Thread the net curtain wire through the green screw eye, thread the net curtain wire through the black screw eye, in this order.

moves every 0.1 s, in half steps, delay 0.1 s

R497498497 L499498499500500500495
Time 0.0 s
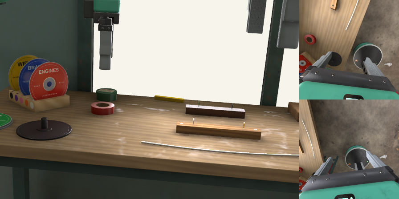C517 R540520378500600500505500400110e514476289 L482546461499600501506501400110e405512508

L507502498
L523508499500502500487
L547516499
L569524497500504500486
L588530498500504500500e571442496
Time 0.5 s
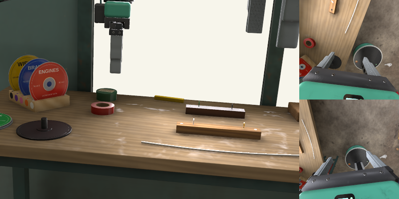C517 R539519378500600500505500400110e514476289 L489549461499600501505501400083e409509508

L599536500500506497486e586428488
L605536502500506497500e592422481
L605538500500506497487e600424472
L605538500500506497500e604422461
L606538501500506497484e605430454
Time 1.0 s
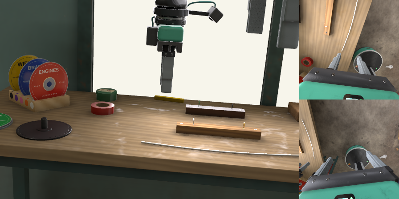C517 R540520378500600500505500400110e514476289 L516560462499600500500500400052e431492505

L605540502500506497500e609446447
R499498499 L602546500500506497494e609460441
L589552499500506497500e603478442
L572560500e589496448
L548566500500504497500e569514462
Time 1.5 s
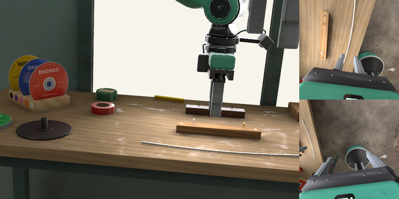C517 R540520378500600500505500400110e514476289 L541573463499600500494500400030e458479492

L527570500
L511562499
L504546498501502499500e528520487
L500526497e519506488
Le512502492
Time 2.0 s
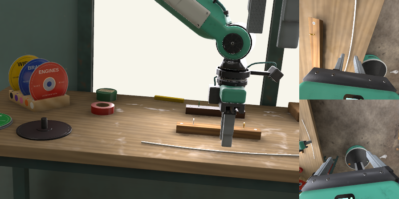C517 R540520378500600500505500400110e514476289 L547589463500600500492500400030e470483486

hold
R497498497
hold
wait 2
L496494496
hold
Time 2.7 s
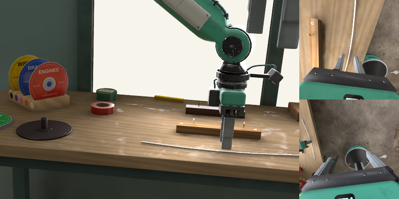C517 R540520378500600500505500400110e514476289 L547589463500600500492500400030e470483485

hold
L499498499
hold
L499498499500500500492
L500502497
L500506497
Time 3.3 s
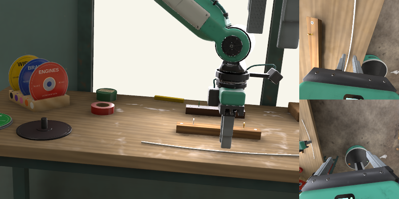C517 R540520378500600500505500400110e514476289 L546589463500600500492500400022e470483485

L500510497
L500510497
L498510496
L497508497
L497508497
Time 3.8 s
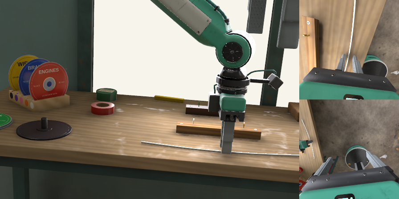C517 R540520378500600500505500400110e514476289 L547592462500600500492500400022e472484485

L499508499e511502491
L499510499e513500488
L499498499e505504497
hold
hold
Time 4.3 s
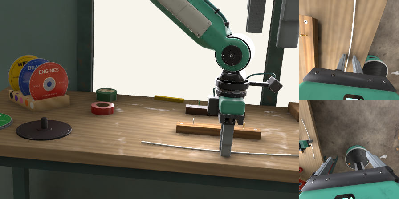C517 R540519378500600500505500400110e514476289 L547593462500600501492501400022e473484484

hold
hold
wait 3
L499496499500500500478
hold
hold
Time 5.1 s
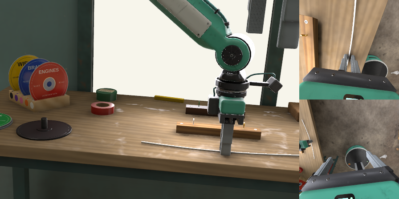C517 R540520378500600500505500400110e514476289 L547593463500600500492500400003e472484484

hold
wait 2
L496482502
L492466506501502499500
L487442512501504496500
L480424520503506497500
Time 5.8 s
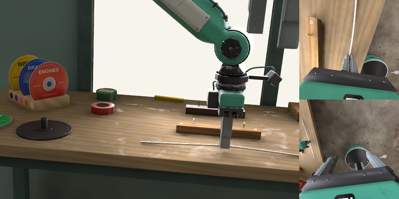C517 R540520378500600500505500400110e514476289 L546589463501600501491501400002e471483485

L469412532503506497500
L460412545503506497500
L451428561504506496500
L443448573504508496500
L438472581504508496500
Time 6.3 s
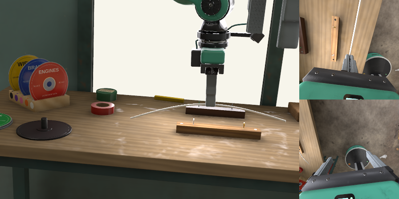C517 R539520378500600500505500400110e514476289 L537569475505600503486504401002e453476493

L436490587504508496500
L434500589505506497500
L434500589505506497500
L436500587504506496500
L434500589504506496500
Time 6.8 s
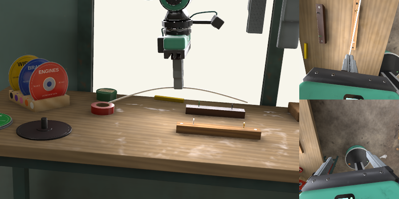C517 R540520378500600500505500400110e514476289 L520567499509599505479507402002e427486505

L434500589504506496500
L436502587505508497500
L436508587505508497500e446656489
L433514587505506497500
L434532577502504494500
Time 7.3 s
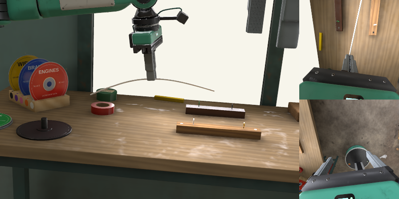C517 R540520378500600500505500400110e514476289 L504568522514599507473511404002e406524507

L440554564502502491500
L454574542502498489500
L470580522501494490500
L482560505501486493500
L491532498500478497500
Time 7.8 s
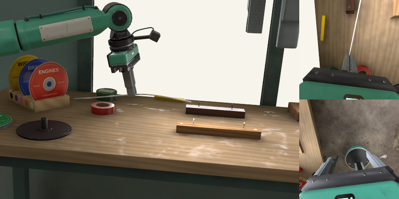C517 R539520378500600500505500400110e514476289 L493585534522597508475513404002e395547499

L497510495500480500500
L498504496500486500500
hold
hold
hold
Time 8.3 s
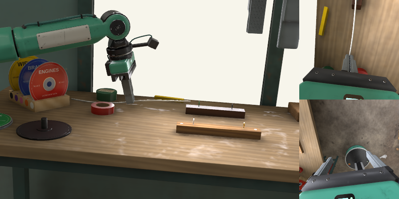C517 R540520378500600500505500400110e514476289 L492588533521597511488513402002e393550498

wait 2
L504498496
L512498495500498503500
L518496495
L518496495501500501500e518478513
L515496495
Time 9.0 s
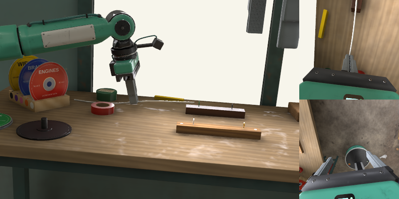C517 R540520378500600500505500400110e514476289 L495588533520597511488513402002e396548499

L512496495
L514496496
L515498498
L523496499500502500500
L534496498500504500500
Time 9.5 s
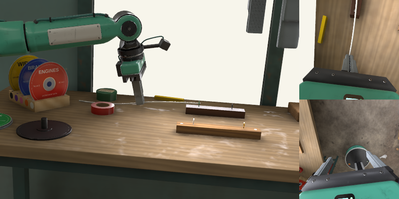C517 R540520378500600500505500400110e514476289 L499589532520597511488514402002e399545501

L544496499500504500500
L549496499500504500500
L551496500500504497500
L549496499500506497500
L541496496
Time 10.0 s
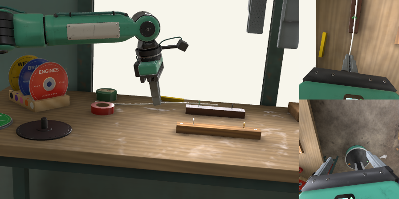C517 R540520378500600500505500400110e514476289 L512589533520597510484513402002e409539504

L532496497
L517496496500502500500
hold
hold
hold
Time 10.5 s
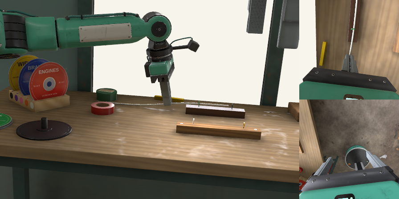C517 R540520378500600500505500400110e514476289 L518588533520598509482513402002e417541503

L503496497501498499500
L507498495
L512498495500498500500
L514496494
L515494495500498503500
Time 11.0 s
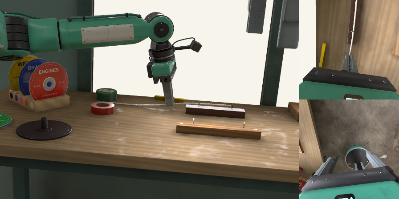C517 R540520378500600500505500400110e514476289 L520588532520597510483513402002e418542503

L515494495502498504500
L520492496502496507500
L522490496502494510500
L525488496502494513500
L527490494502494513500
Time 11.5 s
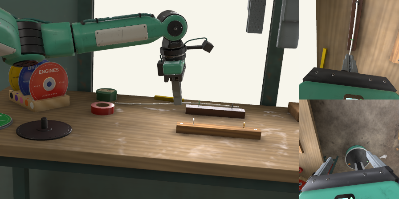C517 R540520378500600500505500400110e514476289 L525587532514598511486513402002e427544501

L529492494502496510500
L532494494502496507500
L529496494500498506500
L524496494502498504500
L512496495
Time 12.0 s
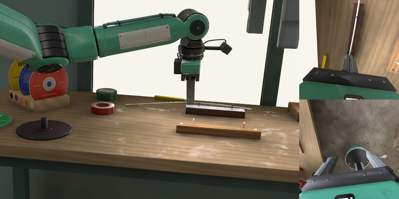C517 R540520378500600500505500400110e514476289 L533586531505599512489512401002e442546497

hold
hold
hold
L499496499500500500511
hold
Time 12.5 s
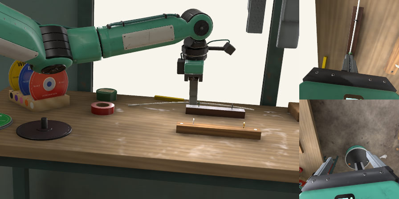C517 R540520378500600500505500400110e514476289 L534586531505599513489513401002e444546496

hold
hold
L497494497500500500506
L497484497
L496470496500500500510
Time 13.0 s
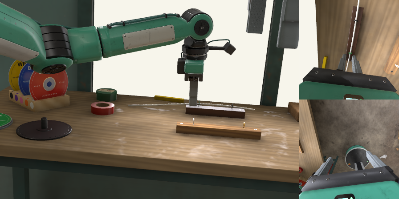C517 R540520378500600500505500400110e514476289 L534586531504599512489513401019e444546496

L491454495
L484442494500500500515
L476430497
L470420497500500500511
L472422499
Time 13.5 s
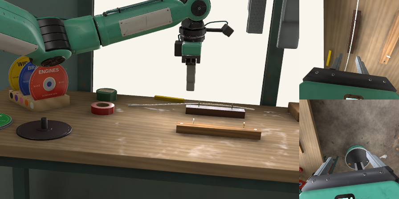C517 R540520378500600500505500400110e514476289 L531572530504599513489513401053e443542498

L474432499500500500505
L481450497
L486466498
hold
hold
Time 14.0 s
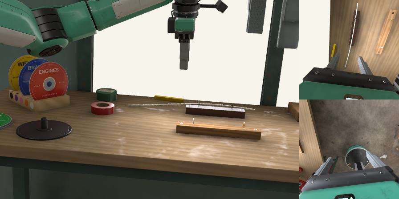C517 R540520378500600500505500400110e514476289 L526559530505599512489513401060e440537500

hold
L497496497
hold
hold
hold
hold
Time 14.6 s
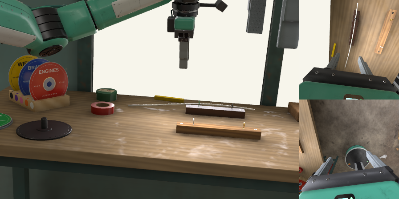C517 R540520378500600500505500400110e514476289 L526559530504599512489513401060e440537501

hold
hold
hold
hold
hold
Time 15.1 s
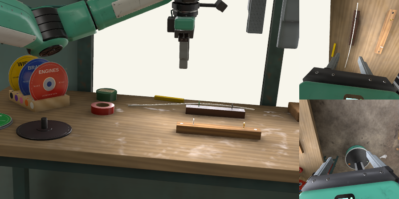C517 R540520378500600500505500400110e514476289 L526559530504599512489513401060e440537501

done
